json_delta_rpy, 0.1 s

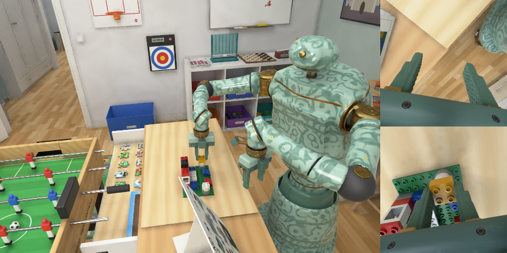R 522 -185 76, 1 0 -100, -92 40 -1, 31. L 482 121 152, 0 0 -100, -99 -12 0, 60. Base. Camera 974 661 780, -37 -79 -49, -89 45 -4

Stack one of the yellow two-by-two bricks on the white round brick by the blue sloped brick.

{"right": {"position": {"x": 0.2, "y": -0.5, "z": -2.7}, "grip": 0.00}}
